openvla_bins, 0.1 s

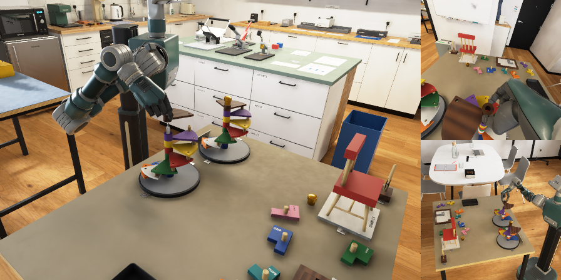R -136 -80 922, 31 67 68, 63 39 -67, 12, tips 15 27 124, 15 61 125, 7 45 63, -10 43 56, -22 42 50. Base. Camera 623, 4 -88 -48

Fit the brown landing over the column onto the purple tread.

127 134 131 128 128 128 0 128 128 128 128 128 128 128 128 128 128 128 128 128 128 128 128 128 128
